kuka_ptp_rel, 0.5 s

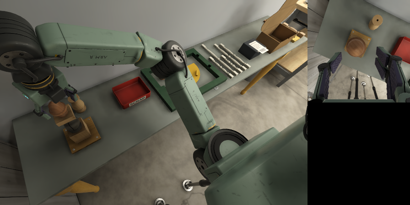R joints 1 117 -66 86 -75 108 63, 585 377 282, 19 11 -98, 48 -88 0, 75. Torso joints 619. Base. Camera 258 264 690, 43 -31 -85, -48 -87 8

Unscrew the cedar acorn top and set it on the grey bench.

PTP_REL {A1 -6.86, A2 -2.74, A3 -5.98, A4 -12.26, A5 3.76, A6 4.46, A7 -1.05}
GRIP(71.9)
